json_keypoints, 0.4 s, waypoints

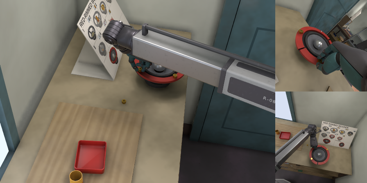R 734 -239 115, -1 -1 -100, -79 -61 1, 9, tips 15 36 121, 23 61 123, 6 60 122, -8 30 75, -17 31 66. Base. Camera 383 818 1059, 23 -68 -70, -93 -37 7
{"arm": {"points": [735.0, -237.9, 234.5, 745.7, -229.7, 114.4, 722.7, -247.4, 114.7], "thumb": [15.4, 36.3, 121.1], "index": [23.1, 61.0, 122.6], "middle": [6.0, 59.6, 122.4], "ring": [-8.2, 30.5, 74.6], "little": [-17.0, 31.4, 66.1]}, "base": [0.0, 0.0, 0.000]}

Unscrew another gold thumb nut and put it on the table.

{"arm": {"points": [733.1, -238.3, 235.8, 733.2, -229.1, 115.8, 731.7, -249.0, 115.9], "thumb": [16.8, 55.3, 112.9], "index": [22.2, 51.9, 120.4], "middle": [5.3, 50.1, 118.3], "ring": [-8.1, 28.8, 68.4], "little": [-15.5, 30.1, 59.4]}, "base": [0.1, 0.0, 0.000]}
